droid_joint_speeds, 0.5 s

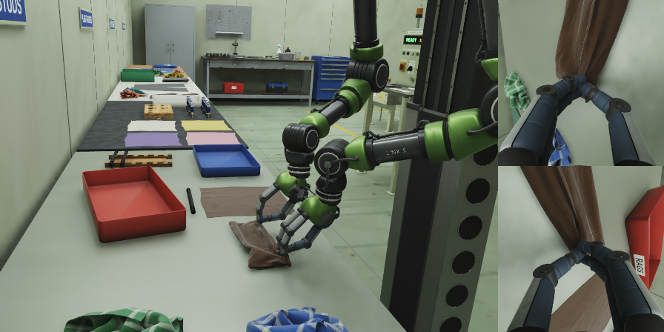R joints -34 -25 95 6 -65 41, 329 -104 854, 66 0 -75, 73 -20 65, 0, tips 0 -3 145, 12 4 146, -12 3 147. L joints -42 -23 95 5 -65 49, 320 73 855, 66 0 -76, -74 -20 -64, 0, tips 0 5 145, 12 -1 147, -12 -4 148. Torso joints 832. Base. Camera 609 937 1316, -21 -93 -29, -98 21 4

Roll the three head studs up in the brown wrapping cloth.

[0.01, 0.01, -0.03, 0.00, 0.02, -0.01, 1.00, 0.000, 0.000, 0.000, 0.000, 0.000, 0.000, 0.000, 0.000, 0.000, -0.01, 0.01, -0.03, 0.00, 0.02, 0.01, 1.00, 0.000, 0.000, 0.000, 0.000, 0.000, 0.000, 0.000, 0.000, 0.000, 0.000, 0.000, 0.000, 0.000]
